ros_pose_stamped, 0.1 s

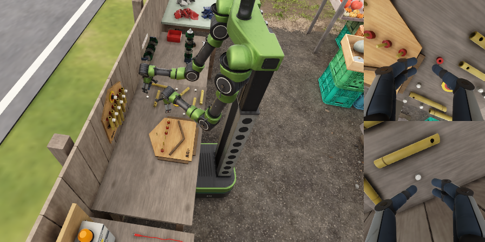R 554 -322 899, 12 14 -98, 40 90 17, 29, tips 0 -24 145, 12 23 146, -12 23 146. L 394 -131 894, -1 5 -100, 27 -96 -5, 30, tips 0 24 145, 12 -23 146, -12 -23 147. Base. Camera 346 1009 2225, -4 -61 -79, -100 1 4
right_pose: {position: {x: 0.5540, y: -0.3221, z: 0.8985}, orientation: {x: 0.211, y: 0.973, z: 0.080, w: 0.043}}
right_gripper: {position: 0.0292}
right_thumb: {thumb_x: 0.0000, thumb_y: -0.0236, thumb_z: 0.1450}
right_index: {index_x: 0.0115, index_y: 0.0226, index_z: 0.1464}
right_middle: {middle_x: -0.0115, middle_y: 0.0229, middle_z: 0.1465}
left_pose: {position: {x: 0.3936, y: -0.1311, z: 0.8935}, orientation: {x: -0.991, y: -0.134, z: 0.003, w: 0.026}}
left_gripper: {position: 0.0297}
left_thumb: {thumb_x: 0.0000, thumb_y: 0.0242, thumb_z: 0.1450}
left_index: {index_x: 0.0115, index_y: -0.0227, index_z: 0.1464}
left_middle: {middle_x: -0.0115, middle_y: -0.0226, middle_z: 0.1467}
base: {forward: 0.0000, left: 0.0000, turn_left: 0.000}

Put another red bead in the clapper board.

right_pose: {position: {x: 0.5861, y: -0.3974, z: 0.8849}, orientation: {x: 0.025, y: 0.999, z: 0.028, w: 0.028}}
right_gripper: {position: 0.0294}
right_thumb: {thumb_x: 0.0000, thumb_y: -0.0241, thumb_z: 0.1450}
right_index: {index_x: 0.0115, index_y: 0.0227, index_z: 0.1463}
right_middle: {middle_x: -0.0115, middle_y: 0.0233, middle_z: 0.1464}
left_pose: {position: {x: 0.3928, y: -0.1804, z: 0.8628}, orientation: {x: -0.991, y: -0.134, z: 0.006, w: 0.024}}
left_gripper: {position: 0.0301}
left_index: {index_x: 0.0115, index_y: -0.0228, index_z: 0.1464}
